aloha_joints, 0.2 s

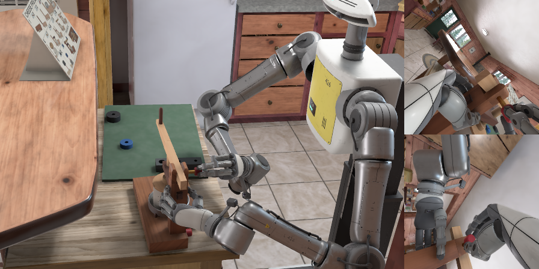R joints 58 13 -92 96 -68 -76 61, 538 187 244, 100 9 3, -9 70 71, 14, tips 16 34 133, 25 63 135, 6 66 135, -11 46 60. L joints 6 36 -6 116 92 -34 44, 599 193 187, 7 -100 1, -100 -7 -1, 42, tips 14 -25 134, 27 -83 136, 7 -83 136, -11 -84 132. Torso joints 798. Base. Camera 812 1472 1163, -18 -84 -52, -98 18 5
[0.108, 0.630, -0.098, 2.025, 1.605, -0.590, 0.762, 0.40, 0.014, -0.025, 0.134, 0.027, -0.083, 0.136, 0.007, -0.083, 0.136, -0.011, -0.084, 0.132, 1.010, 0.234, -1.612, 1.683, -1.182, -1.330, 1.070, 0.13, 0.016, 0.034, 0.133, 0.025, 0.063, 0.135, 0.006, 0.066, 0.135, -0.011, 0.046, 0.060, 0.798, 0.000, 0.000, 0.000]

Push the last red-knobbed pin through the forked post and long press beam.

[0.101, 0.631, -0.100, 2.020, 1.614, -0.601, 0.753, 0.26, 0.017, -0.056, 0.124, 0.023, -0.059, 0.130, 0.006, -0.069, 0.132, -0.011, -0.078, 0.131, 1.017, 0.238, -1.605, 1.665, -1.177, -1.316, 1.086, 0.00, 0.012, 0.062, 0.121, 0.023, 0.051, 0.131, 0.006, 0.050, 0.127, -0.011, 0.045, 0.061, 0.797, 0.000, 0.000, 0.000]
